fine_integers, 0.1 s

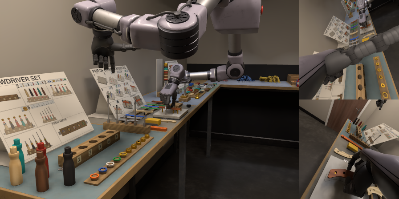R 333 -212 897, 0 0 -100, 25 97 0, 10, tips 15 28 109, 22 60 110, 5 45 63, -12 43 56, -28 40 51. L 390 329 1122, -9 15 -99, -49 85 17, 76, tips 122 -1 32, 30 -143 97, 5 -40 64, -11 -38 59, -27 -36 55. Base. Camera -73 1118 1196, 36 -92 -18, -93 -37 0
33325,-21178,89717,3916,31131,-2,969,1482,2768,10901,2203,5996,11008,500,4477,6284,-1179,4301,5562,-2778,4032,5076,39028,32939,112239,7958,-29790,-2564,7583,12197,-71,3182,3026,-14292,9708,500,-4016,6373,-1124,-3775,5895,-2672,-3564,5474,0,0,0

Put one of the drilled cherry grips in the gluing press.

33275,-21211,89217,4031,31114,-19,0,1586,3751,10552,2103,5097,10513,500,4479,6275,-1166,4306,5554,-2755,4040,5069,39025,32933,112238,7958,-29789,-2561,7590,12227,-107,3218,3075,-14298,9697,500,-3991,6445,-1085,-3707,5865,-2695,-3479,5525,-5,1,0
